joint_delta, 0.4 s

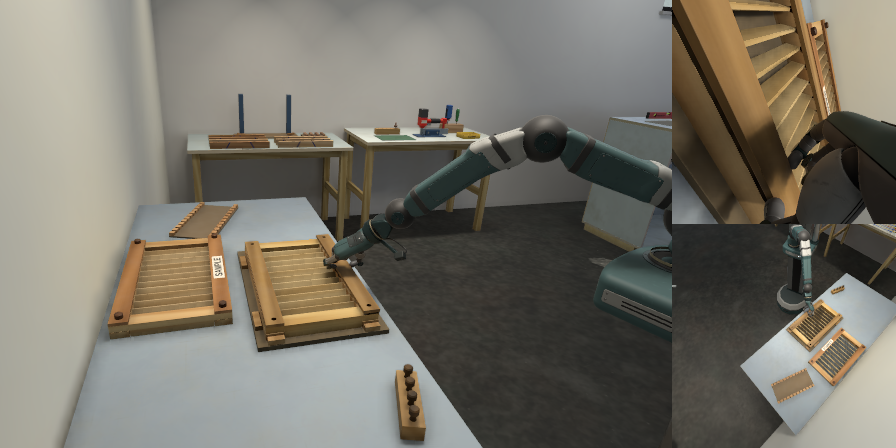R joints -37 62 71 0 -46, 669 434 49, 49 -17 -85, 32 95 -1, 22, tips 17 22 106, 17 72 108, 6 45 63. Torso joints 681. Base. Camera -205 1100 617, 75 -55 -37, -57 -82 5

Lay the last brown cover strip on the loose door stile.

R499504499496501485t500511496i502489496m500500500 B500500500
